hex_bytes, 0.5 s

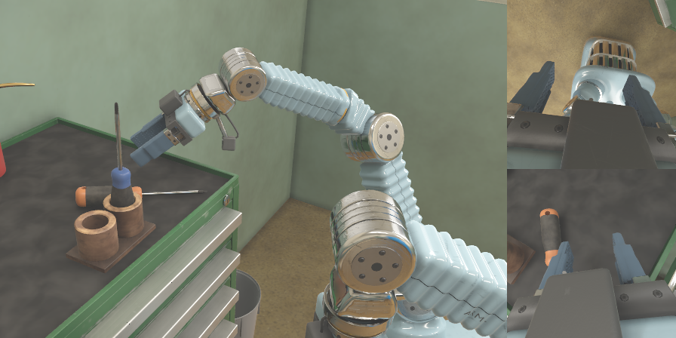R -182 454 836, -79 59 -15, -19 0 98, 55. L 119 519 386, 0 100 0, -23 0 97, 94. Camera 1476, 2 50 86, 100 -4 0

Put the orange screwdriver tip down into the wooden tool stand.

8565488768537FA7C36A3800800800800800800000
